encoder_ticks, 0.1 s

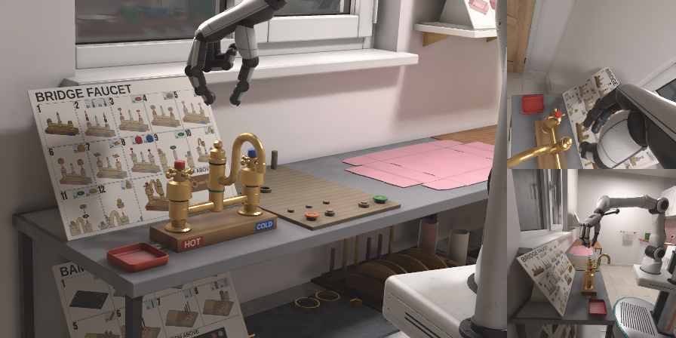R joints -25 7 92 10 62 -65, 548 340 276, 0 0 -100, 46 89 0, 27, tips 21 42 176, 34 91 178, 9 91 178, -14 58 94, -31 55 85. Torso joints 407. Base. Camera -927 921 559, 88 -39 -26, -39 -92 4
1759,2125,3098,2164,2756,1312,27,21,42,176,34,91,178,9,91,178,-14,58,94,-31,55,85,407,0,0,2048

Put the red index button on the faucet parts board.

1714,2135,3119,2171,2702,1357,27,21,42,176,34,91,178,9,92,178,-14,58,94,-30,55,85,407,0,0,2048
